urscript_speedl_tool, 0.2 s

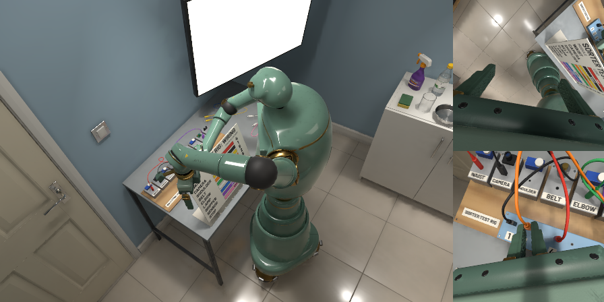R -355 1403 1033, -57 82 6, 9 -1 100, 11. L -223 988 635, 0 100 0, 2 0 100, 110. Base. Camera 1487, -7 77 64, 100 10 0

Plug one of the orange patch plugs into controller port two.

speedl(in_tool([0.000, 0.000, 0.000, 0.00, 0.00, 0.00]), a=5) # right
rq_move(254) # right
speedl(in_tool([0.000, 0.000, 0.000, 0.00, 0.00, 0.00]), a=5) # left
rq_move(0) # left
set_base([0.000, 0.000, 0.00])
